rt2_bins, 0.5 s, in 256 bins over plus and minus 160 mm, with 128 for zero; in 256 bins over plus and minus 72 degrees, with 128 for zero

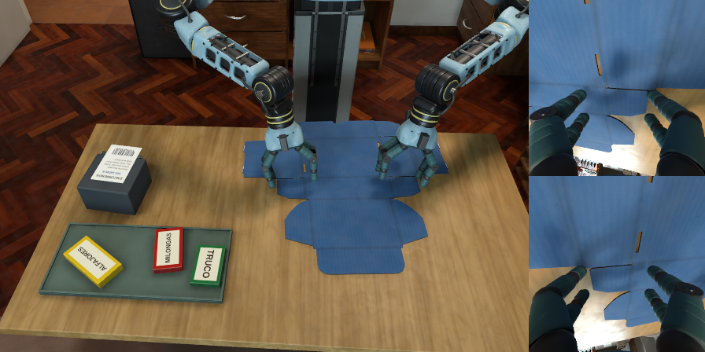R 542 -121 29, 26 20 -95, -7 98 19, 80, tips 19 -48 132, 19 48 131, -19 48 131, -19 -48 131. L 537 131 29, 26 -19 -95, 4 98 -19, 79, tips 19 47 131, 19 -48 131, -19 -48 131, -19 49 131. Base. Camera 1279 -147 802, -69 -4 -73, -3 100 -2

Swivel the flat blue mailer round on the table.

0 128 128 137 128 128 128 67 127 128 128 128 128 128 128 128 128 128 128 128 128 128 137 128 128 128 75 128 129 128 128 128 128 128 128 128 128 128 128 128 128 128
